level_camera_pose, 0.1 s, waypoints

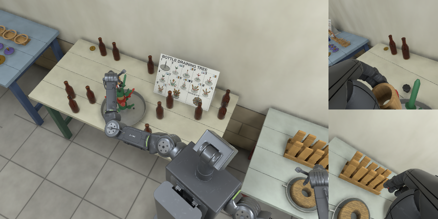R 650 1290 466, 0 100 0, 69 0 72, 81, tips 13 -10 103, 18 89 104, 3 90 105, -11 90 102, -24 88 86. L -304 1385 1117, 30 92 26, 65 0 -76, 30, tips 13 -17 104, 20 -59 105, 5 -61 105, -9 -35 47, -18 -35 43. Base. Camera 1727, -1 84 54, 100 1 0
R662823367500600500569500572081t500500500i500500500m500500500r500500500l500500500 L424846529530592526565500424030t500500500i500500500m500500500r500500500l500500500 B500500500

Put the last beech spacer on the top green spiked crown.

L422849529530592526565501424016t501484496i499508498m500510497
